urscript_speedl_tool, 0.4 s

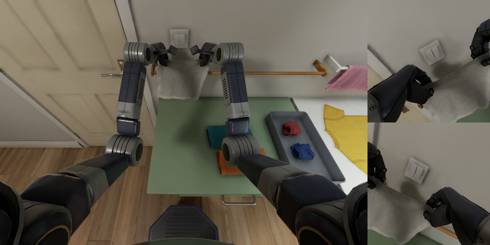R 83 411 617, -21 92 34, 0 -35 94, 3, tips 16 40 122, 22 58 125, 4 58 125, -12 57 121, -28 58 109. L -84 411 616, 21 92 34, 0 35 -94, 2, tips 16 -41 123, 21 -59 125, 4 -58 125, -13 -54 121, -27 -56 109. Base. Head 0 55. Camera 1559, 0 82 57, 100 0 0

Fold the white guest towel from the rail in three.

speedl(in_tool([0.019, -0.025, -0.088, 0.13, 0.00, 0.03]), a=5) # right
rq_move(255) # right
set_thumb([0.000, 0.000, 0.000]) # right
set_index([0.000, -0.003, 0.000]) # right
set_middle([0.000, 0.000, 0.000]) # right
set_ring([0.000, -0.003, 0.000]) # right
set_little([0.000, -0.003, 0.000]) # right
speedl(in_tool([0.018, 0.024, -0.088, -0.13, 0.00, -0.03]), a=5) # left
rq_move(255) # left
set_thumb([0.000, 0.000, 0.000]) # left
set_index([-0.001, 0.002, 0.001]) # left
set_middle([0.001, 0.002, 0.001]) # left
set_ring([0.000, 0.000, 0.000]) # left
set_little([0.000, 0.003, 0.000]) # left
set_base([0.000, 0.000, 0.000])
set_head([0.00, 0.00])
